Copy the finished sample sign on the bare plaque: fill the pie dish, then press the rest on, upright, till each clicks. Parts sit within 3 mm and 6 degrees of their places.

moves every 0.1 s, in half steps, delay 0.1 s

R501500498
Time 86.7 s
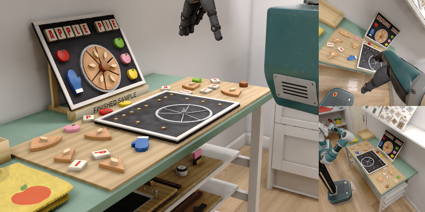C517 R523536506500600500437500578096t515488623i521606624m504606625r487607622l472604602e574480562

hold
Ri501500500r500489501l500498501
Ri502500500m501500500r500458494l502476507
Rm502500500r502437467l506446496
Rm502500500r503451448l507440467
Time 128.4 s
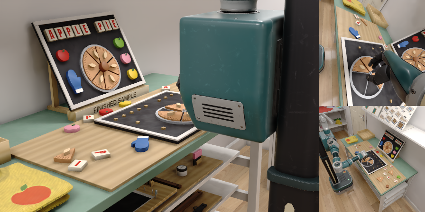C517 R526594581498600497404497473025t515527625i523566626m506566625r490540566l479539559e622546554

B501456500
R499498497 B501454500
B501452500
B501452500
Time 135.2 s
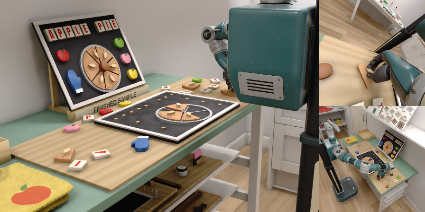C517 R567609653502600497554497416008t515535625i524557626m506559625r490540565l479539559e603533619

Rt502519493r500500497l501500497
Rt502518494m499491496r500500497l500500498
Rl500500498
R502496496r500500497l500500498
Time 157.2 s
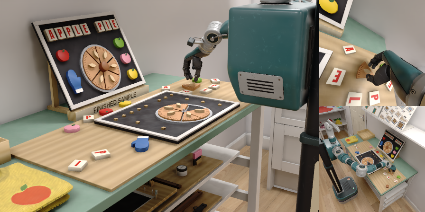C517 R530605677498600502441497581024t515527624i524566625m507566625r490540566l479539559e616533616

R499500497
R499504497502498501500
R500512496
R502520496
R502522496
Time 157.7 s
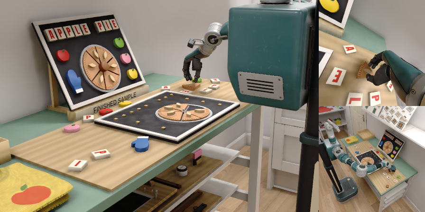C517 R529607677498600503440497580024t515527624i524566625m507566625r490540566l479539559e615534616

R501518498
hold
hold
R502500496
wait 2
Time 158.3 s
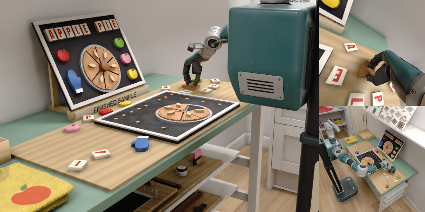C517 R530610677498600503440497580024t515527624i524566625m507566625r490540566l479539559e614534616

R501502498t500500501
R501506498
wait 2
R501502498t500503500i500498500m500498500
R501498498t500506500i500496500m500496500
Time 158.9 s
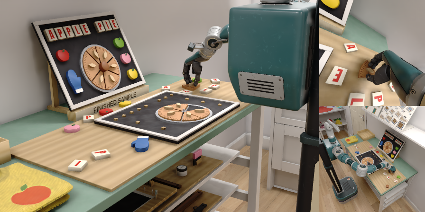C517 R529610677498600502440497580024t515528625i524566625m507566625r490540566l479539559e614534617

Ri500496500m500496500
Rt500506499i500496500m500495500
Rt500506499i500496500m500495500
Rt500505500i500496500m500495500
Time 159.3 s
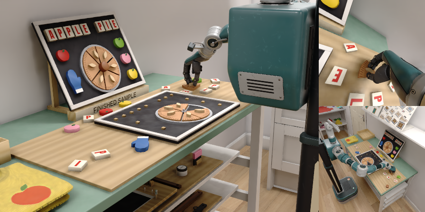C517 R529610677498600502440497580012t515534624i524561625m507561625r490540566l479539559e614534617

Rt500499500i500495500m499500500
R502498496t500502499i500499499m499498499
Rt501510496i499496498m500495497r500501498l500500499
Rt502518494i499494498m500492497r500500497l501500497
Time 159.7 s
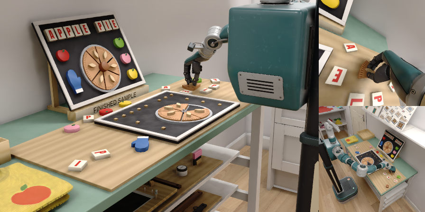C517 R530610677498600503440497580010t515534624i524559625m506559625r490540566l479539559e615534616

Rt501513496i499495499m500494498r500500497
Ri499495498r500500497l501501497
R499494497t501511496r500500497
R499478497r500500497l500500498
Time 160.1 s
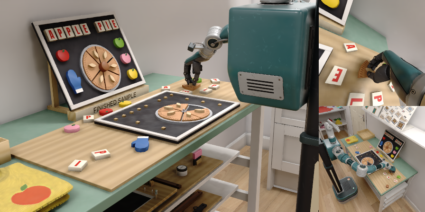C517 R530610677498600503440497580008t515536624i524559625m506559625r490540562l479540556e615534616

R500460494500502500500r500500497l500500498
R501450483500512500500
R499450471500526500500r500501497l500501498e509486495
R495460455499542497500t501512496i499494498m499493497l500501498
